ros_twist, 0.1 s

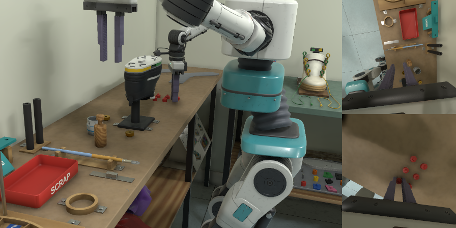R 373 -243 21, 0 0 -100, 41 -91 0, 19. L 396 363 297, 0 0 -100, 100 0 0, 30. Base. Camera -19 1282 485, 24 -91 -32, -96 -27 4

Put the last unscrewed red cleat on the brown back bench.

right_twist: {linear: {x: -0.001, y: -0.002, z: -0.012}, angular: {x: 0.00, y: 0.00, z: 0.00}}
right_gripper: {position: 0.000}
left_twist: {linear: {x: 0.000, y: 0.000, z: 0.000}, angular: {x: 0.00, y: 0.00, z: 0.00}}
left_gripper: {position: 0.030}
cmd_vel: {linear: {x: 0.000, y: 0.000}, angular: {z: 0.00}}
